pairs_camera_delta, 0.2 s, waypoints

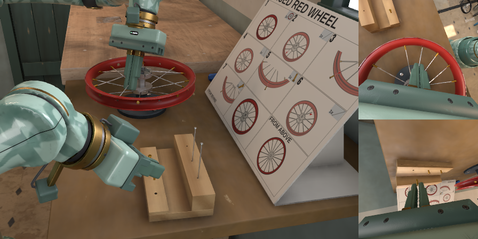R -40 73 541, 57 33 75, -63 -42 66, 5. L -106 -76 775, -18 98 9, -94 -20 28, 0. Base. Camera 406, 3 -86 -50

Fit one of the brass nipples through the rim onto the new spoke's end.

R: position x=-5 y=-31 z=-7 rotation rx=+4.8 ry=+1.5 rz=+5.7 grip=-5 | L: position x=-1 y=+1 z=-1 grip=-1 | base forward=+0 left=+0 turn_left=+0.0
